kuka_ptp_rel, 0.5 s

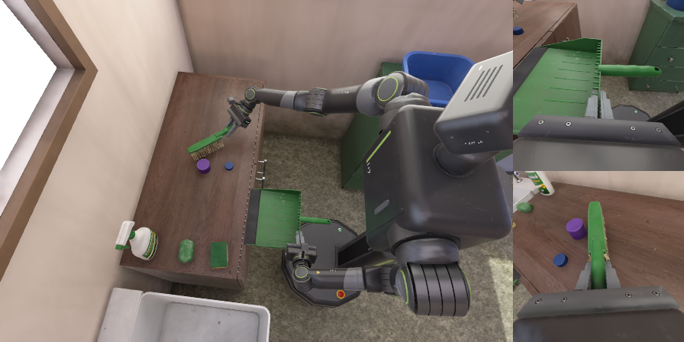R joints 26 30 40 82 -58 -76, 617 -387 928, 53 53 -66, 61 -78 -14, 22. L joints -19 -8 89 -128 82 -112, 263 25 875, 3 -85 -53, -100 -1 -5, 3. Torso joints 941. Camera 423 306 2028, 3 -43 -90, -99 -11 2

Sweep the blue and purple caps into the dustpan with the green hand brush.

R: PTP_REL {A1 -0.60, A2 -0.11, A3 1.16, A4 -0.47, A5 0.40, A6 0.48}
R: GRIP(11.5)
L: PTP_REL {A1 -0.08, A2 0.14, A3 0.08, A4 0.15, A5 0.03, A6 -0.02}
L: GRIP(0.4)
